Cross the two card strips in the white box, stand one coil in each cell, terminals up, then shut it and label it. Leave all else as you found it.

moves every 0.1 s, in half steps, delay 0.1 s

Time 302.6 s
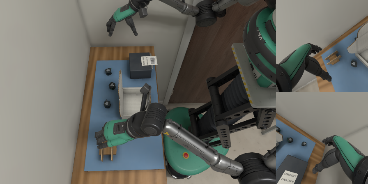C560 R486643408501600500400501501096t515488623i521606624m504606625r487607622l472604602e581633432 L486650293500600500600500499096t515512623i521394624m504394625r487393622l472396602e583632261

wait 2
Li501500500r500511501l500502501
Li502500500m501500500r500542494l502524507
Lm502500500r502564467l506554496
Li502500500r503553448l507562468
Lr502525452l504540454
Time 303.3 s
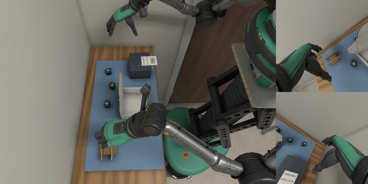C560 R486643408501600500400501501096t515488623i521606624m504606625r487607622l472604602e581633432 L486650293500600500600500499096t515512623i523395624m505394625r488435615l474421609e583632261

hold
Ll501500485
Lr500500498l501500497
Lr500500499l501500498
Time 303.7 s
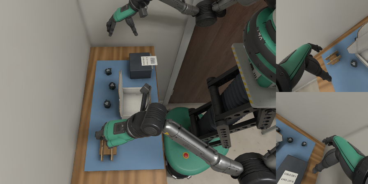C560 R486643408501600500400501501096t515488623i521606624m504606625r487607622l472604602e581633432 L486650293500600500600500499096t515512623i524395624m506394625r490460568l478461564e583632261

Ri501500500r500489501l500498501
Ri502500500m501500500r500458494l502476507 Ll500500498
Rm502500500r502436467l506446496 Ll500500498
Rm502500500r503447447l507438468
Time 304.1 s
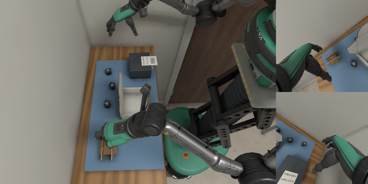C560 R486643408501600500400501501096t515488623i522605624m504606625r487579621l473591608e581633432 L486650293500600500600500499096t515512623i524395624m506394625r490460566l479461561e583632261

Ri501500500r502475452l504460454
hold
Rl501500485
Ri500498501r500500498l501500494 Li500502501
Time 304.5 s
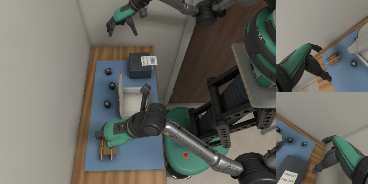C560 R486643408501600500400501501096t515488623i524605624m506606625r490540568l478539564e581633432 L486650293500600500600500499096t515512623i524395624m506394625r490460566l478461560e583632261

R502502491494500503500t500506501i500491501m500494500l501500496 L498494513498500500500t500494501i500509501m500506500
R506506479487500507500t500511501i500486501m500488500 L492486532496498501500t500489501i500514501m500512500
R509510464479500510500t500511501i500488500m500488500 L486476556492496500500t500489501i500512500m500512500
R514512453472500511500t500512500i500490499m500488500 L481470575490494500500t500488500i500510499m500512500
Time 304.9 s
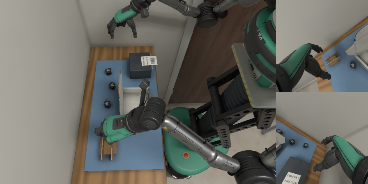C560 R487643405498600494400498501085t515496624i524594626m506598625r490540567l479539560e583634431 L485649297500600499600500499085t515504624i524406626m506402625r490460566l478461560e581632262

R517510450464500513500t500513500i500489500m500488500 L478464588488494500500t500487500i500511500m500512500
R521506449462498513500t500513500i500488500m500488500 L477460594486494499500t500487500i500512500m500512500
R522502453461498511500t500513500i500487500m500488500 L478460590486494499500t500487500i500513500m501512500
R524498457461496509500t500512500i500488500m500488500 L479464583488494500500t500488500i500512500m501512500e444470559
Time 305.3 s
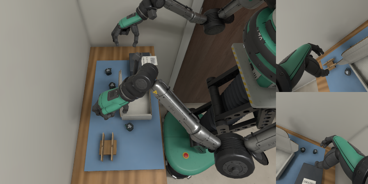C560 R490645395490596473400491502060t515508624i523582625m506585625r490540567l479539560e592639426 L481642312501600490600499503060t515492624i524418625m506415625r490460566l478461560e569630274

R526492463461496507500t500510500i500488500m500488500 L484474568492496501500t500490500i500512500m500512500e452466537
R527486469460496505500t500509500i500488500m500488500 L489480549494496501500t500491500i500512500m500512500e460466516
R527482472460494503500t500509500i500495500m500488500 L493488526t500491500i500505500m500512500e474474505
R530480474460494503500t500510500i500495500m500495500 L498494509t500490500i500505500m500505500
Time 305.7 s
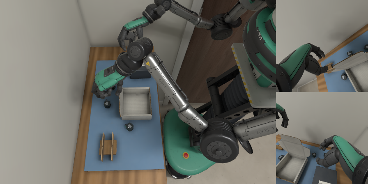C560 R495643385486582444401485503030t515522624i524566625m506569626r490540567l479539560e601643421 L477636327501598483600500507030t515478624i524434625m506431625r490460566l478461560e559623283

R529474478462492501500t500503500m500495500e531500513 Lt500497500m500505500
R527470483461492499500t500504500e526498520 Lt500496500m500502500
R526466487461492497500t500502499m500497499r500500499 Lt500498499i500502499m500503499l501500499
R526464489460492495500t501508498i500496499m500496498r500501498l500500498 Lt501492498i499504499m500504498r500500498l501500498
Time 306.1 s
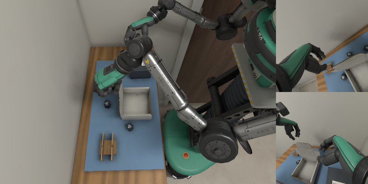C560 R501636380489563423401486502019t515529624i524563625m506563626r490540567l479539560e607643422 L477636328501599483600500507019t515471624i524437625m506437626r490460566l478461560e558621283

R524462489460490495500t500501500i500499500m500499500r500501500l501500500 Lt500499500i500501500m500501500r501500500l500500499
R521458490462490493500t500504499i500497499m500498499r500500499l500500499e506498509 Lt500496500i500502500m500502500r500500499l500500499
R516456489462490491500t499498501i500502500m500502501r500500501l500500501e499496516 L500500500t500494498i500503499m500503499r500500497l500500498
R512454490462490491500 Lt500501500i500498500m500498500r500500501l500500501
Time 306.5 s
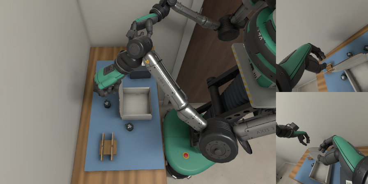C560 R506627377496540409400490500012t515533623i524560625m506560624r490540565l479539559e610644421 L477636328501599483600500507012t515467624i524440625m506440625r490460565l479461559e558621283

R506456489463490489500
R500458488467490488500 Lt499505502r500500502
R495464487473492489500 Lm500499501
R493474487480494492500e486500501
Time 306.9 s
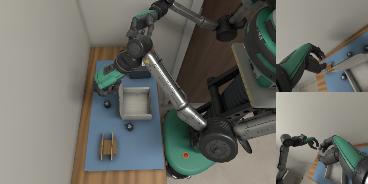C560 R507617375505516401400497495016t515531624i524562625m506562625r490540566l478539560e607644420 L477636328501599483600500507016t515468624i524438625m507438625r490460566l478461560e558622283

R494484491489498494500e491498508
R497494496496500499500e497498507
R502498500498500500500
R502500500
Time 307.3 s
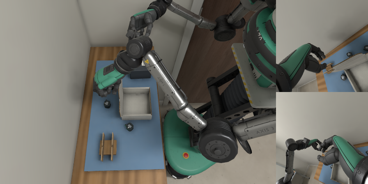C560 R506614373507509401400500493016t515531624i524562625m506562625r490540566l478539560e605644420 L477636328501599483600500507016t515469625i524438625m507438625r490460566l478461560e558622283

hold
B500503500
B500512498
B500524496
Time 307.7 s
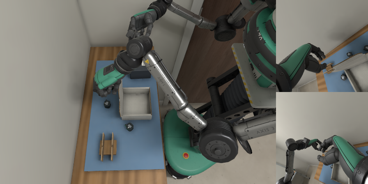C560 R506614373507508401400500493016t515531624i524562625m506562625r490540566l478539560e605644420 L477636328501599483600500507016t515469625i524438625m507438625r490460566l478461560e558622283

L500500492500500500500 B499536495
B499545494
B499551493
B499554492
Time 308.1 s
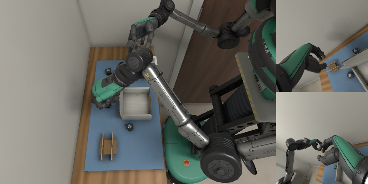C560 R507614362506508401400500494016t515531624i524562625m506562625r490540566l478539560e606643407 L477636317501598482600500506016t515469625i524438625m507438625r490460566l478461560e557621270

B499553492
B500548493
B500541494
B499532496
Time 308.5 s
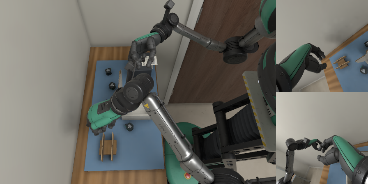C560 R507614339503509400400500497016t515531624i524562625m506562625r490540566l478539560e608644386 L476636295500599483600500503016t515469625i524438625m507438625r490460566l478461560e555621250

B499522497
R501500508
hold
hold
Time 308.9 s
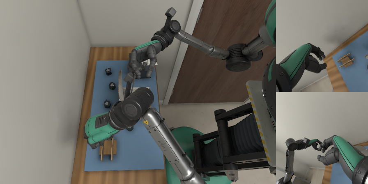C560 R507614331502509400400500497016t515531624i524562625m506562625r490540566l478539560e608644376 L476636288500599483600500503016t515469625i524438625m507438625r490460566l478461560e554621240

hold
hold
hold
hold
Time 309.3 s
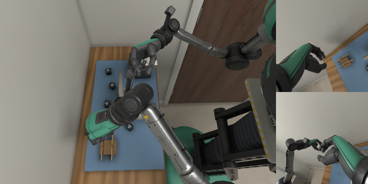C560 R507614334502508400400500497016t515531624i524562625m506562625r490540566l478539560e608643376 L476636290500598482600500503016t515469625i524438625m507438625r490460566l478461560e554621241

hold
hold
hold
hold
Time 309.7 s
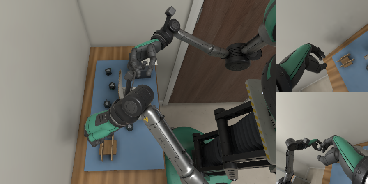C560 R507614333503509400400500497016t515531624i524562625m506562625r490540566l478539560e608643376 L476636289500598483600500503016t515469625i524438625m507438625r490460566l478461560e554621241

R500502498 L500504498
R500514498e502512512 L500514498e504522509
R500530498e504526520 L500530498e507542517
R500546502e504540522 L502546502e509560517
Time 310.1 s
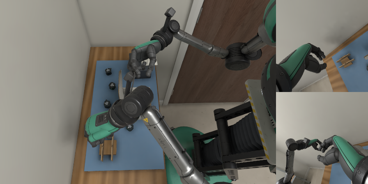C560 R507616333502509400400500498016t515531624i524562625m506562625r490540566l478539560e608644377 L476638289500598483600500503016t515469625i524438625m507438625r490460566l478461560e555623241

R500552502e505544517 L500552502e509562515
R500552500e503544516 L500552500e507560513
R500548498e502544512 L500548500e504556511
R500542500500500500500e500542510 L500544498e502552510
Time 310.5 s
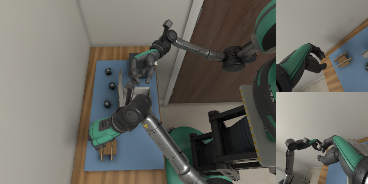C560 R507628333503509400400500497016t515531624i524562625m506562625r490540566l478539560e610652380 L476649289500598483600500503016t515469625i524438625m507438625r490460566l478461560e557635244

R500540500e500540510 L500540498e500550510
R500538500e500540512 L500538500e500550510
R500538500e500540510 L500538502e500550510
R500540502e500540510 L500540500e500550510
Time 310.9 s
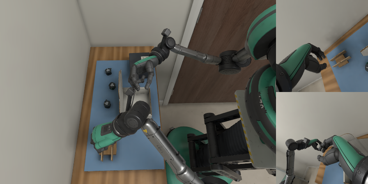C560 R507636333503509400400500497016t515531624i524562625m506562625r490540566l478539560e610661383 L476658289500598483600500503016t515469625i524438625m507438625r490460566l478461560e557646246

R500538500e500540512 L500538498e500550512
R502532500e499538516 L502532498e499550514
R502520500e497532517 L502520500e497542517
Re496516513 L500506500e499522514
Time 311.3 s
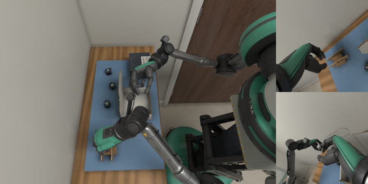C560 R507644333503509400400500497016t515531624i524562625m506562625r490540566l478539560e610669385 L476665289500598483600500502016t515469625i524438625m507438625r490460566l478461560e557657249

R500498500
hold
L502502500
hold
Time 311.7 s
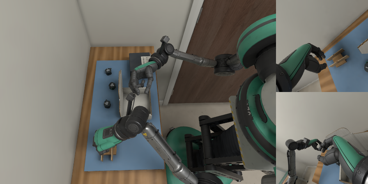C560 R507644333502509400400500498016t515531624i524562625m506562625r490540566l478539560e609671387 L476665289500598483600500502016t515469625i524438625m507438625r490460566l478461560e557659251

L500508500
L500526500e503504481
L502546498e504504465
L501566496e506502454
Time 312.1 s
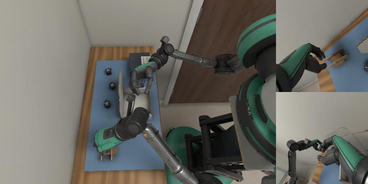C560 R507644333503509400400500497016t515531624i524562625m506562625r490540566l478539560e609671387 L476669289500598482600500502016t515469625i524438625m507438625r490460566l478461560e558660249

L502574498e508500454
L502570498e507500462
L502560498e510506478
L500546500
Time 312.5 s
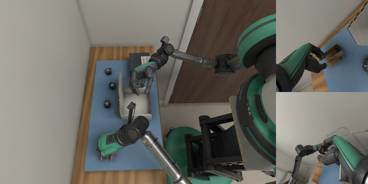C560 R507644333502509400400500498016t515531624i524562625m506562625r490540566l478539560e609671387 L476681288500598482600500503016t515469625i524438625m507438625r490460566l478461560e559660240

L500534502
L500518502
hold
hold
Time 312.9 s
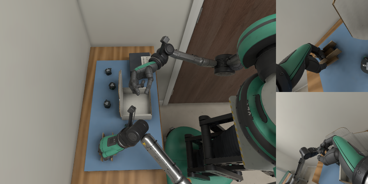C560 R507644333503509400400500497016t515531624i524562625m506562625r490540566l478539560e609671387 L476689289500598483600500503016t515469625i524438625m507438625r490460566l478461560e561661239

Lt500495500i500503501m500504500
Lt500494500m500505500
Lt500494500i500505500m500506500
Lt500494500i500507500m500506500
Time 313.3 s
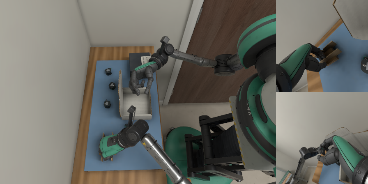C560 R507644333503509400400500497016t515531624i524562625m506562625r490540566l478539560e609671387 L476689289500598483600500503009t515464625i524440626m507441626r490460566l478461560e561661239

Lt500495500i500507500m500506500
Lt500495500i500506500m500506500
Lt501495498i499503498m500503498
Lt501488495i499505497m499505496r500499498l501499498
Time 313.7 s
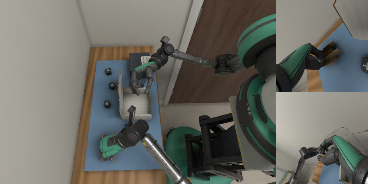C560 R507644333503509400400500497016t515531624i524562625m506562625r490540566l478539560e609671387 L476689289500598483600500503000t515461625i524446626m507447627r490460566l478461560e561661240

Lt502482492i498507496m499507495r500500497
Lt502482493i498508497m499508496l501499497
Lr500500497
Lt502484494r500500497l500500498
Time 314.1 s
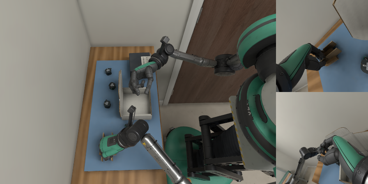C560 R507644333503509400400500497016t515531624i524562625m506562625r490540566l478539560e609671387 L476689289500598483600500503000t515459624i523446625m507446625r490460563l479460557e561661240

Lr500500497l500500498
Lr500500497l500500498
hold
L502494500r500499497l500499498
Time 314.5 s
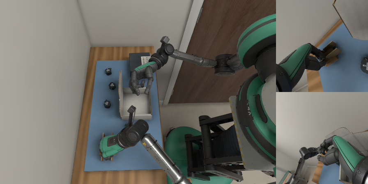C560 R507644333503509400400500497016t515531624i524562625m506562625r490540566l478539560e609671387 L476689289500598483600500503000t515459624i523446625m507446625r490460560l479460555e561661240

L502476498
L502458500502500500500
L507448503510500500500r500499498l500499498
L513448506518500499500
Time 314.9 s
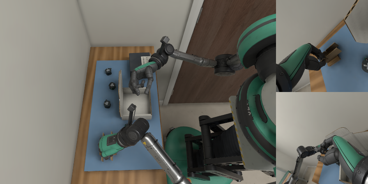C560 R507644333503509400400500497016t515531624i524562625m506562625r490540566l478539560e609671387 L476684288500599483600500503000t515459624i523446625m507446625r490459558l478459553e560661239

L519458505528500499500
L526470507535500500500r499499499
L528478509537500501500
L528482511537500501500
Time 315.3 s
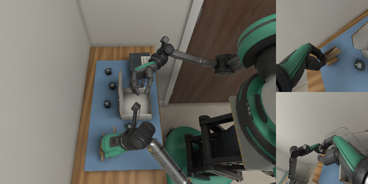C560 R507644333503509400400500497016t515531624i524562625m506562625r490540566l478539560e609671387 L481675291500600505600499503000t515459624i523446625m507446625r490458556l478458551e562663238

L529484513537498501500
L531484515537498501500e541520490
L532482518539500501500
L534480520539500501500
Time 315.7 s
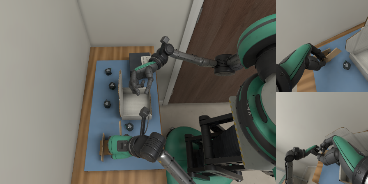C560 R507644333503509400400500497016t515531624i524562625m506562625r490540566l478539560e609671387 L487671295499595531600500503000t515459624i523446625m507446625r490458556l478458551e571667236

L540474527537500501500
L545466532537500501500e541518502
L548456540537500501500e531510490
L546452540537500501500e529508494
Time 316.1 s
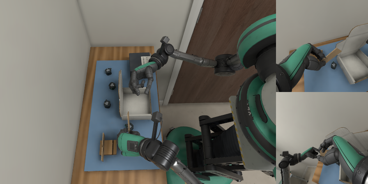C560 R507644333503509400400500497016t515531624i524562625m506562625r490540566l478539560e609671387 L496665302499583555600500503000t515459624i523446625m507446625r490458556l478458551e580671236

L539458535537500501500e536512506
L529470527539500501500e542512508
L522482518539500501500e543508490
L514488512537502501500e541504478
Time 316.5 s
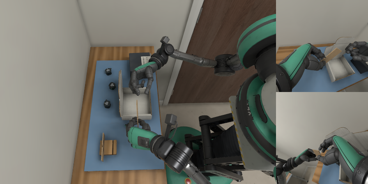C560 R507644333503509400400500497016t515531624i524562625m506562625r490540566l478539560e609671387 L503656310498565576600499504000t515459624i523446625m507446625r490458556l478458551e587674236

L511496506535502500500e540504484
L509498504531500500500e540504495
L507500503523500502500e533504500
L502500502514500501500
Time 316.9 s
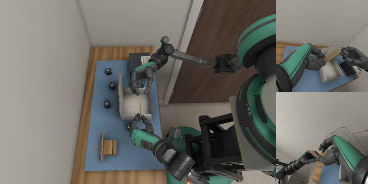C560 R507644333503509400400500497016t515531624i524562625m506562625r490540566l478539560e609671387 L505654311498546589600499503000t515459624i523446625m507446625r490458556l478458551e596675233

hold
L500500500502500500500
hold
hold
R501500482502502498500
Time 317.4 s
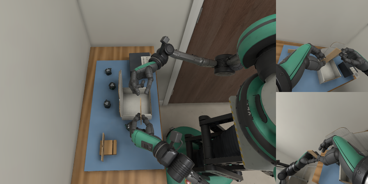C560 R507644333503509400400500497016t515531624i524562625m506562625r490540566l478539560e609671387 L505654311498542591600499503000t515459624i523446625m507446625r490458556l478458551e598675234

R499502464501504496500
R497504452501506494500
R497504450
R500504455502502498500
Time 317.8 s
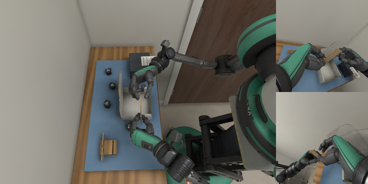C560 R507645327500509400400503500016t515531624i524562625m506562625r490540566l478539560e609672386 L505654311498542591600499503000t515459624i523446625m507446625r490458556l478458551e598675234

R500504467
R501502484
R501500494
hold
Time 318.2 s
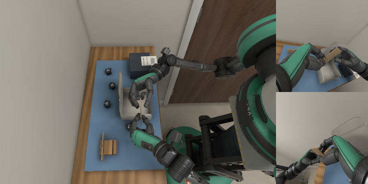C560 R507646320500510401400504501016t515531624i524562625m506562625r490540566l478539560e608672383 L505654311498542591600499503000t515459624i523446625m507446625r490458556l478458551e598675234

Rt500503500i500499500m500497500
Rt500505500i500496500m500495500
Lt501484493i499507497m499509495r500499500
Rt500504500i500496500m500495500
Rt500504500i500496500m500495500
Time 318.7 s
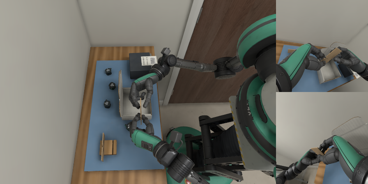C560 R507646320500510401400504501009t515535624i524559625m506558625r490540566l478539560e608672383 L505654311498542591600499503000t515459624i523446625m507446625r490458556l478458551e598675234

Rt500504500i500496500m500495500
Rt500504500i500496500m500495500
Ri500496500m500500499
Rt500499500i500496500m500501499
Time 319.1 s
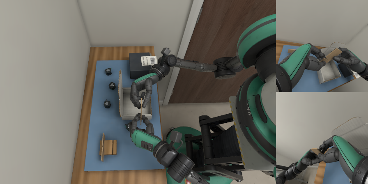C560 R507646320500510401400504501001t515538625i524555625m506554626r490540566l478539560e608672383 L505654311498542591600499503000t514460624i524447625m507447625r490457556l478458551e598675234

Rt500505498i500499499m500496498
Rt501512496i499497498m500492497r500500498l501500498
Rt502519493i498494497m499490496r500500497
Ri498493497m499491496l501501497
